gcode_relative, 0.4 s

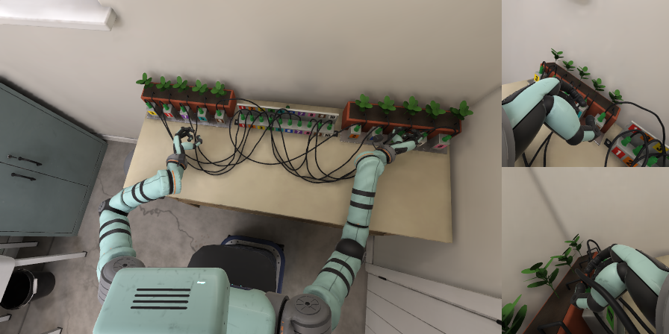R 680 -519 113, 95 -17 -26, -14 -98 11, 11, tips 14 23 90, 14 56 91, 5 36 62. L 545 174 176, 72 -57 -39, -60 -80 5, 10, tips 14 -23 90, 15 -56 92, 5 -36 62. Base. Camera 250 -143 940, 25 15 -96, 17 -98 -10

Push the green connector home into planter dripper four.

T1 G91 G1 X1.6 Y0.7 Z-16.3 A5.9 B-1.0 C-0.1 S10.9
T2 G91 G1 X0.0 Y0.0 Z0.0 A0.0 B0.0 C0.0 S10.4
